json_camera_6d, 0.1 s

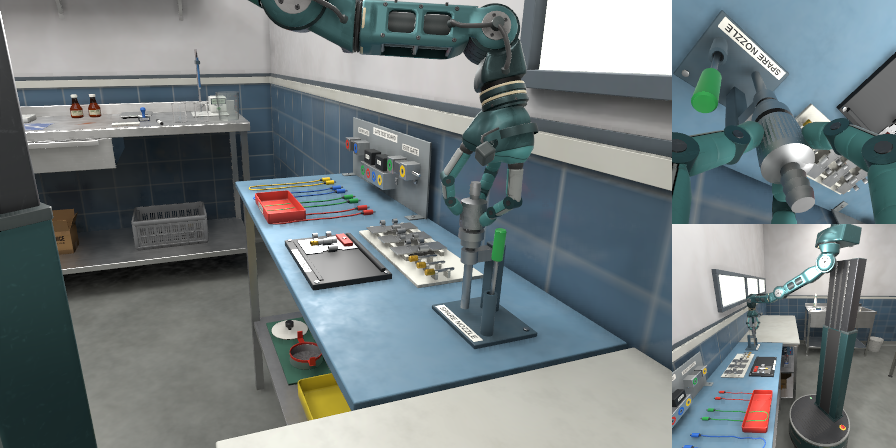R 207 -24 743, -16 83 54, -51 -53 67, 32, tips 0 -25 152, 20 12 152, -21 12 152. Base. Camera 406, 0 -95 -32
{"arm": {"position": [0.207, -0.024, 0.743], "rotation": [-0.844, 0.171, -0.509, -0.514, -0.531, 0.674], "gripper": 0.032, "thumb": [0.000, -0.025, 0.152], "index": [0.020, 0.012, 0.152], "middle": [-0.021, 0.012, 0.152]}, "base": [0.000, 0.000, 0.000]}

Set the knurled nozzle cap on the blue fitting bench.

{"arm": {"position": [0.208, -0.029, 0.742], "rotation": [-0.508, 0.281, -0.814, -0.827, -0.422, 0.371], "gripper": 0.017, "thumb": [0.000, 0.004, 0.137], "index": [-0.011, -0.007, 0.130], "middle": [0.012, -0.008, 0.129]}, "base": [0.000, 0.000, 0.001]}
